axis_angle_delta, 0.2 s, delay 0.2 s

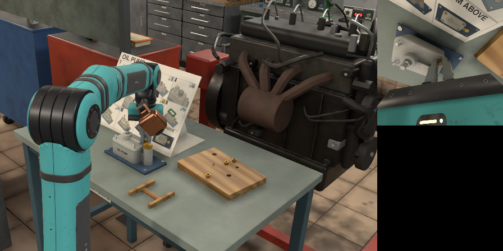R 570 346 921, 0 0 -100, 68 -73 0, 12. Camera -257 -671 1583, 64 64 -42, 71 -70 4

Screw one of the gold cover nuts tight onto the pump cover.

position: 0.0 -0.1 0.0; rotation: -0.01 0.02 1.00 5.0; gripper: 2.7
